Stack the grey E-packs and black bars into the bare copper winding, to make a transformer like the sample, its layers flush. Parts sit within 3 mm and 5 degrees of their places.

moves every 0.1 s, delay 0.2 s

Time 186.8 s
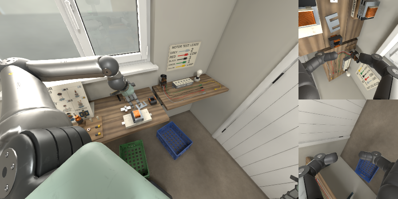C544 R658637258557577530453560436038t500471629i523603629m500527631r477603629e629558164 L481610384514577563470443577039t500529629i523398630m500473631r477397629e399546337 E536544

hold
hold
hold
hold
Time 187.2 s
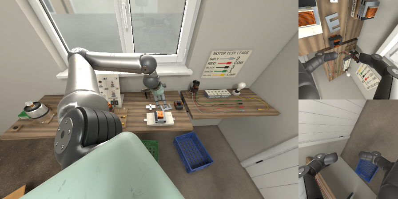C544 R659637216563577515438560450038t500471629i523603629m500527631r477603629e607558134 L520610384530577557491443582039t500529629i523398630m500473631r477397629e429546359 E551543

hold
hold
L495497506499500502500t500502500m500498500
L490497514498499504500t500505501m500495501
L485507524496498506500t500509505m500491505
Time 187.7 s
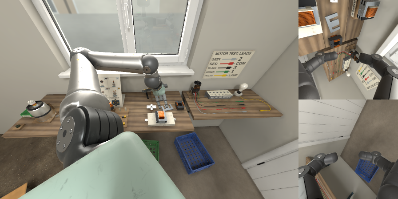C544 R659637215563577514437560451038t500471629i523603629m500527631r477603629e606558133 L521610384530577556492443582039t500529629i523398630m500473631r477397629e430546359 E552543

L480520531495498508500t500511510m500489510
L478527534496498508500t500511513m500489513
L478529534497498508500t500511511
L479529533497501510500t500510507m500490506
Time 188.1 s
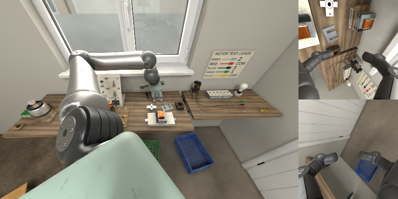C544 R659637215563577514437560451038t500471629i523603629m500527631r477603629e606558133 L514615395520583552495448585059t500538636i523398630m500462638r477397629e428548359 E552543

L480528531498506512500t500511503m500489503
L482525527499512514500t500511500m500487501
L483523525499517516500t500512500m500488500
L484523525498520517500t500512500m500489500
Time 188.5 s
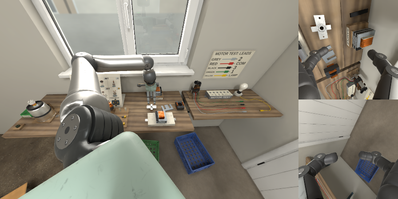C544 R659637215563577514437560451038t500471629i523603629m500527631r477603629e606558133 L505628410509587548509451587085t500552645i523398630m500449647r477397629e429551359 E552543

L484523525497520517500m500492500e515503507
L484523525496520517500t500506500e520505509
L484524524494520517500e524502509
L485523524494520517500t500501500e528504510
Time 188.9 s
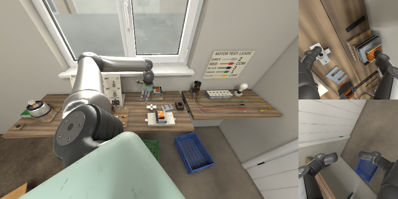C544 R659637215563577514437560451038t500471629i523603629m500527631r477603629e606558133 L498639421499590543545462581110t500564645i523398630m500437647r477397629e434551362 E552543

L485524524493519517500e533506510
L486524523491518516500e539508510
L486523523489518516500e545511509
Re501500501 L487521521489516515500e549517506
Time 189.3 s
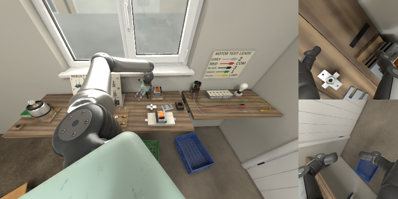C544 R659637215563576514437560451038t500471629i523603629m500527631r477603629e606558133 L492650432487593535574485566112t500566645i523398630m500436647r477397629e446553365 E552543

L489519518491514513500
L492517511494510509500
L495512506497506505500
L497506502
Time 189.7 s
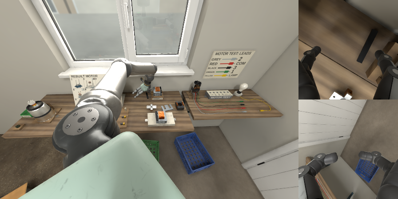C544 R659637215563577514437560451038t500471629i523603629m500527631r477603629e606558132 L486660441474593525587512547112t500566645i523398630m500436647r477397629e465560368 E552543

L498501500
hold
L499499499500500501500
hold
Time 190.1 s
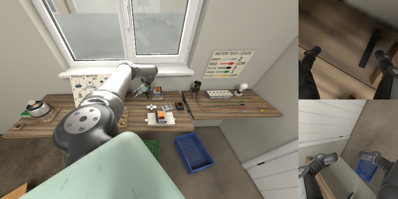C544 R659637215563576514437561451038t500471629i523603629m500527631r477603629e606558132 L486663442472593524589515544112t500566645i523398630m500436647r477397629e471563368 E552543

hold
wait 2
L499498499
hold
L500498498
